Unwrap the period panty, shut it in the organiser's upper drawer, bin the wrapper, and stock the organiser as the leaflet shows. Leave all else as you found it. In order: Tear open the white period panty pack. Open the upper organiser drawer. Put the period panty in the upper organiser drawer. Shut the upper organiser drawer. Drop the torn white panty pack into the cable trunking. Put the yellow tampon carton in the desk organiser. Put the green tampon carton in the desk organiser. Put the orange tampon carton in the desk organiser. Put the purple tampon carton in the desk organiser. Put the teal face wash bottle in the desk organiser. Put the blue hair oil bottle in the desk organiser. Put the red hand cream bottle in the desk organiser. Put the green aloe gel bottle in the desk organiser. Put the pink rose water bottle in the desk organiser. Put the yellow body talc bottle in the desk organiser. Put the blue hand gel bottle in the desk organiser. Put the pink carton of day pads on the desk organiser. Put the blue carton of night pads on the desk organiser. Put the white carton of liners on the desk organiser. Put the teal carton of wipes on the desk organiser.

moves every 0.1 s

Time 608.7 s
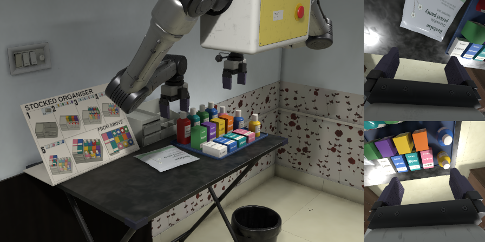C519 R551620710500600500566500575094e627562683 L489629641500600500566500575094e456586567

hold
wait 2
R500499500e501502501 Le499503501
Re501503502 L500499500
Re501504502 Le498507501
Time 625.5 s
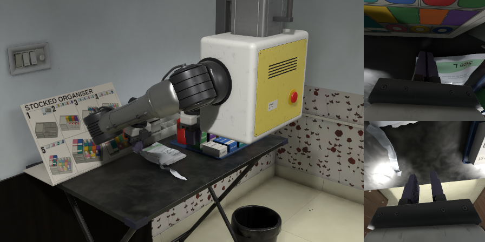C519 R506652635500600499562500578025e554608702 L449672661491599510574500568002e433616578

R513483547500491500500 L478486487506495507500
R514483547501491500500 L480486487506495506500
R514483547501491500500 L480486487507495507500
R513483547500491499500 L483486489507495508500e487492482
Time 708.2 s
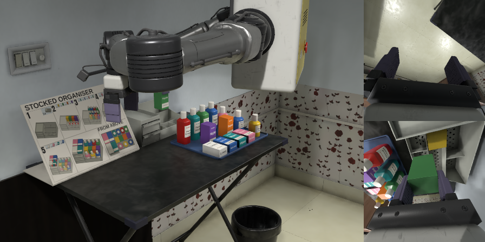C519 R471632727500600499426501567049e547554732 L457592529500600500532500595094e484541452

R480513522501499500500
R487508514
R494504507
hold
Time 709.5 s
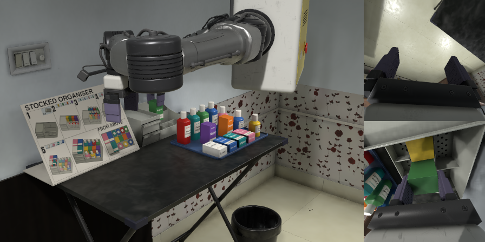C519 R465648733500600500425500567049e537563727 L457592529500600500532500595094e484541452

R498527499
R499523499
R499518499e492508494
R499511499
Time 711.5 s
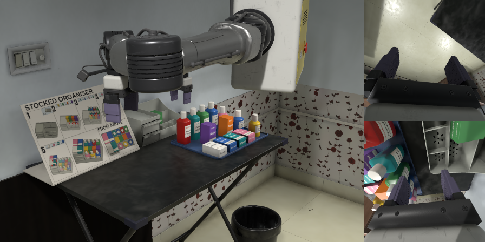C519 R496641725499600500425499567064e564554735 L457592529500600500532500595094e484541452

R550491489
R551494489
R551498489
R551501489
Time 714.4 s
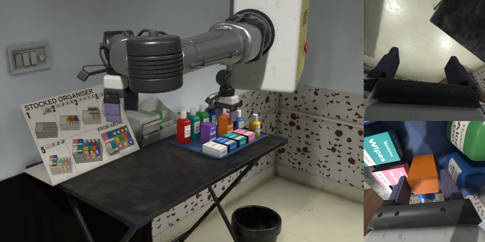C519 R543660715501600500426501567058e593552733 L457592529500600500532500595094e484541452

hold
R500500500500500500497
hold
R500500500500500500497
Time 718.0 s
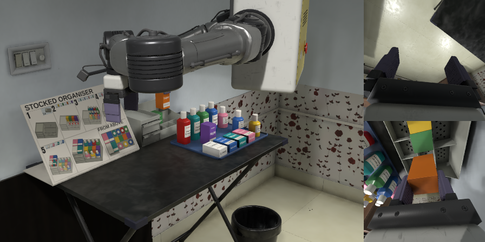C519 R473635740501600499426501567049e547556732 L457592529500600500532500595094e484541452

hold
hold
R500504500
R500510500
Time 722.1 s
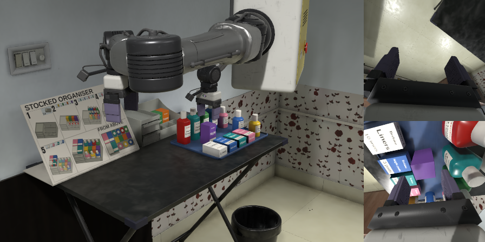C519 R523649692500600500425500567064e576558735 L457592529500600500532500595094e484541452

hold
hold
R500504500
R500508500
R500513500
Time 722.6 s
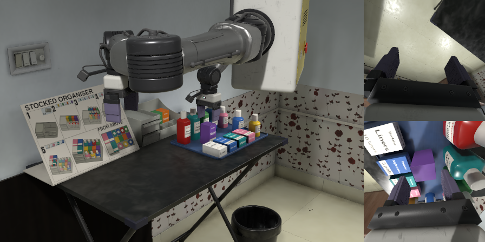C519 R523650692500600500425500567064e575559735 L457592529500600500532500595094e484541452

R500517500e490506499
R500518500
R499516500
R500512500
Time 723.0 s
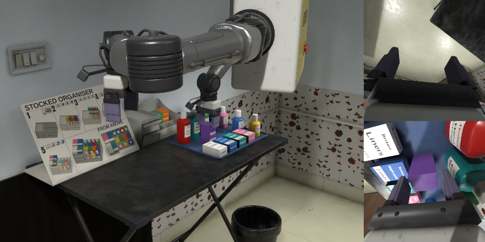C519 R522658692500600500425500567064e571562734 L457592529500600500532500595094e484541452

R500508500
hold
hold
R500500500500500500497
hold
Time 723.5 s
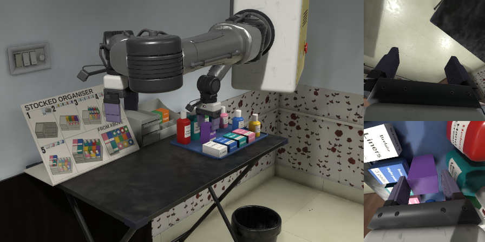C519 R522660692500600500425500567064e571563734 L457592529500600500532500595094e484541452

hold
hold
R500500500500500500497
hold
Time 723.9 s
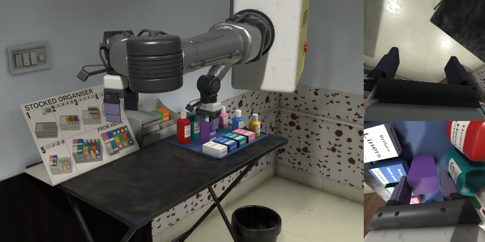C519 R522660692500600500425500567058e571563734 L457592529500600500532500595094e484541452

R500500500500500500497
hold
R500500500500500500497
hold
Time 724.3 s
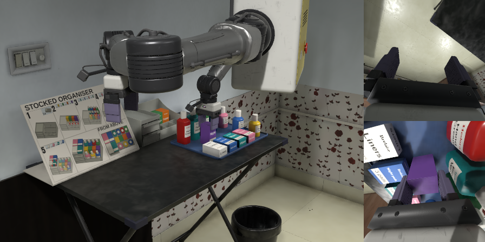C519 R522660692500600500425500567052e571563734 L457592529500600500532500595094e484541452

R500500500500500500497
hold
R500500500500500500497
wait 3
R500495501
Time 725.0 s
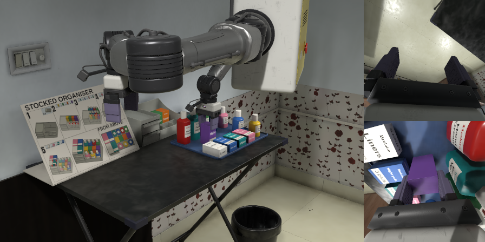C519 R522660692500600500426500567049e571563734 L457592529500600500532500595094e484541452

R499488501
R498477503
R496466505
R495457507
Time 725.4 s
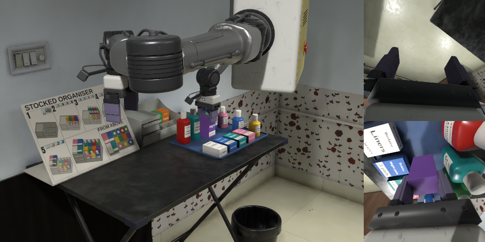C519 R522650693500600500425500567049e575559735 L457592529500600500532500595094e484541452

R493452509
R492451510
R491453512
R486462517
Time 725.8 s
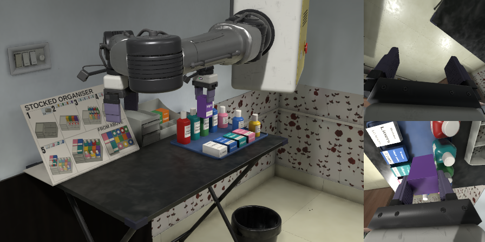C519 R518629697500600500426500567049e583551735 L457592529500600500532500595094e484541452

R481473524
R475485532
R471494537
R469501539e481498502
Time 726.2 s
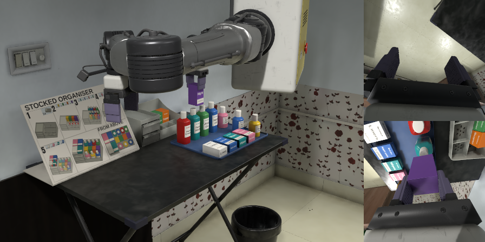C519 R510622708500600500425500567049e581549736 L457592529500600500532500595094e484541452

R469506540
R470510540
R471514539
R471517538
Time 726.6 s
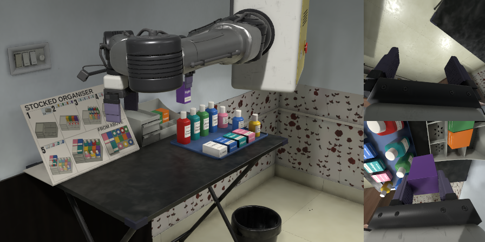C519 R497625726501600500425501567049e571550736 L457592529500600500532500595094e484541452

R470518538
R472517536
R475516533
R482512524
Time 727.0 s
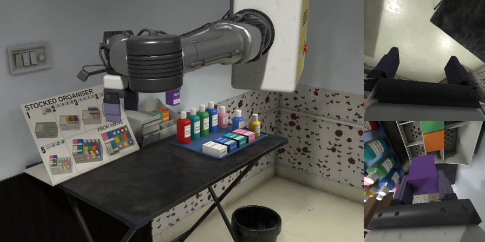C519 R483633744500600499425501567049e558555734 L457592529500600500532500595094e484541452

R488508515e485503496
R495504508e493500498
Re497499500
hold
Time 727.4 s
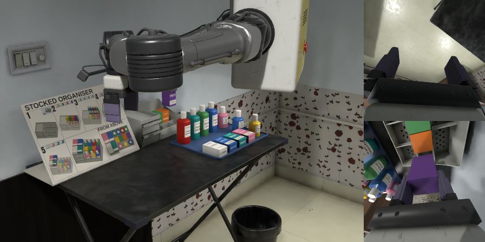C519 R480635748500600500425500567049e553556734 L457592529500600500532500595094e484541452

R500500499
R500501500
R500505500
R500509500
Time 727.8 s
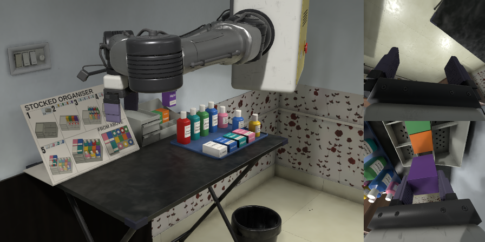C519 R480636748500600500426500567049e553556734 L457592529500600500532500595094e484541452

R500516500
R500523500
R499528500
R499529501
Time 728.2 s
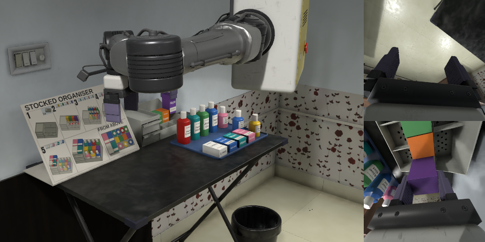C519 R480645748500600500425500567049e550560732 L457592529500600500532500595094e484541452

R499529501
R499527501
R499523500
R500518500
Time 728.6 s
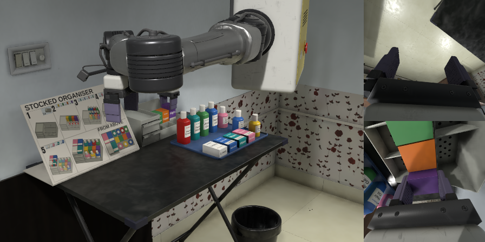C519 R479656749500600500426500567049e546567729 L457592529500600500532500595094e484541452

R500511500
R500505500500500501507
hold
hold
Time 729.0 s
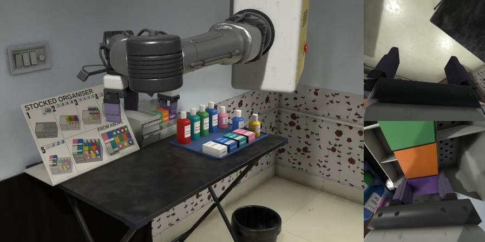C519 R479660748500600500425500567049e545569729 L457592529500600500532500595094e484541452

hold
R500500500
hold
hold
hold
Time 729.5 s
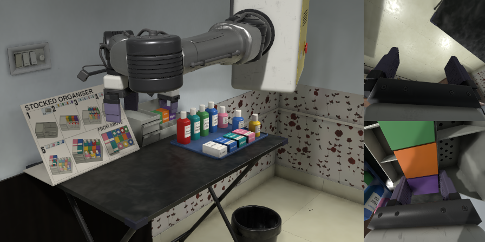C519 R479660748499600500425500567056e545569729 L457592529500600500532500595094e484541452

R500494500
R500487500e503489504
R502478498500503500500
R504472495500506500497
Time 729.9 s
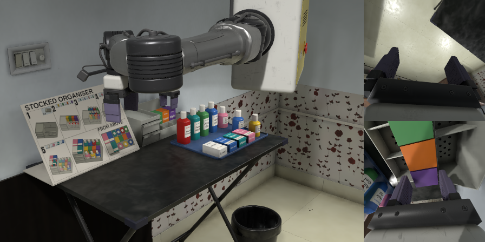C519 R480653748499600500428500569056e547565730 L457592529500600500532500595094e484541452

R507474490500510501500
R508481486500514501500
R510488484500517501500
R510493484500518502497
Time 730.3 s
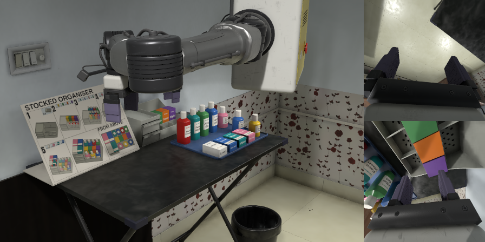C519 R484645742498600501444498583050e555559733 L457592529500600500532500595094e484541452

R511495483499518502500
R511496483499518502497
R511495483500517502500
R511495483500517502497
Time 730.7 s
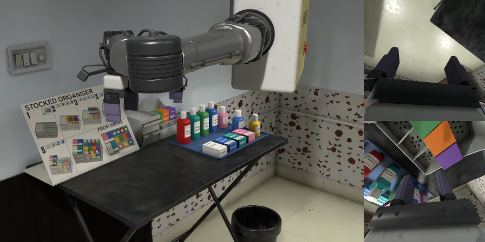C519 R488643734494600502468496595044e562558735 L457592529500600500532500595094e484541452

R511495483499518501500
R511495483499518501497e511493502
R511495484500518502500
R511495484500518502500
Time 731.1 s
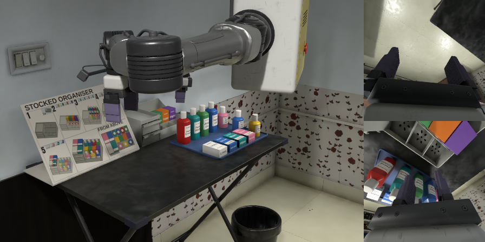C519 R493641727492600503496496600041e567555735 L457592529500600500532500595094e484542452

R511496483499518502500
R511495483499518502500
R511495483500518501500
R511496483500518501500
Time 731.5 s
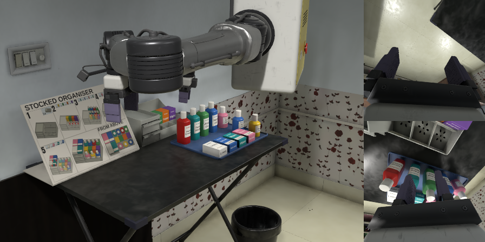C519 R497639720491599505520497598041e572555736 L457592529500600500532500595094e484541452

R511496483500518502500
R512496484500518502500
R511497484499518502500
R511498483499518502500
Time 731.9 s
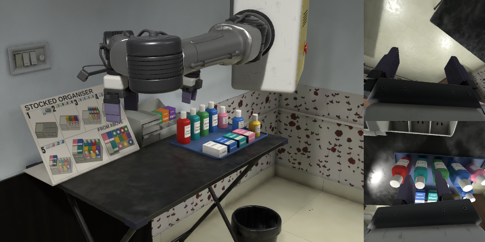C519 R502637713490599507546498589041e575555736 L457592529500600500532500595094e484542452

R510497484500517501500
R509497486500515501500
R507498489500511501500
R505499493500508501500
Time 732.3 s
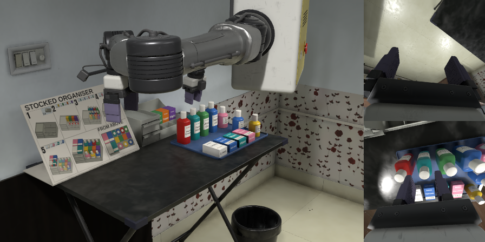C519 R507636706490599510565499576041e577555735 L457592529500600500532500595094e484542452

R502500497
hold
R500500500
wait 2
R500503500
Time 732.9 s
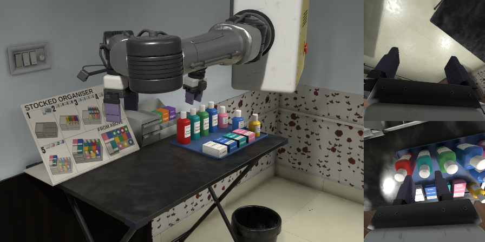C519 R507636706489599510567500574041e577555735 L457592529500600500532500595094e484542452

R500508500
R500514499499499500500
R500518499
R500518500e492505499
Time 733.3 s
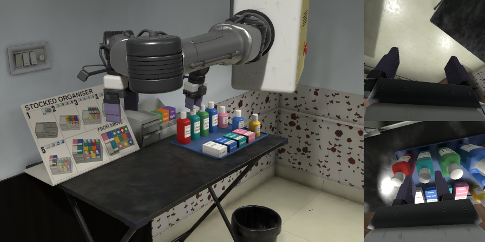C519 R507643706489599509566500575041e575557735 L457592529500600500532500595094e484542452

R501517500e492504499
R500512500
R501508500
hold
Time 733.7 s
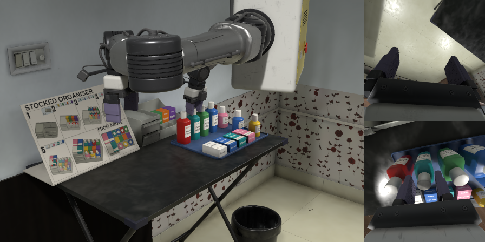C519 R507647706489599509566500575041e573559735 L457592529500600500532500595094e484541452

hold
R499500500500500500496
hold
R500500500500500500496
hold
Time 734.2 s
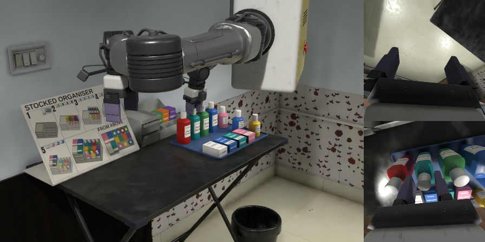C519 R507648706489599509566500575037e573559735 L457592529500600500532500595094e484541452

R500500500500500500496
R500500500500500500496
hold
R500499500500500500496
hold
